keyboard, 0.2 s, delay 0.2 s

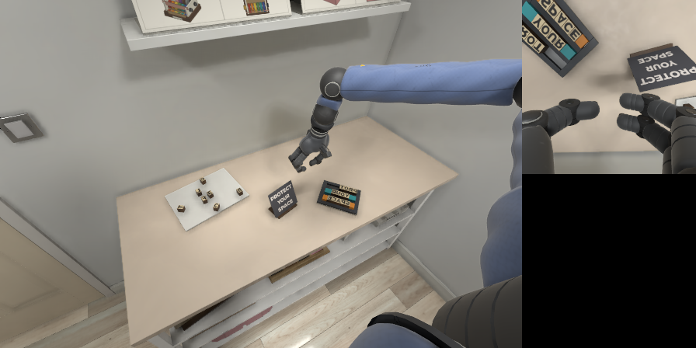R 181 646 700, -8 99 14, -92 -2 -39, 24, tips 0 -24 159, 15 23 160, -15 22 159. Camera 811, 0 70 71, 100 0 0

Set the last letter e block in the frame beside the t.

> a48 r2 s3 e9
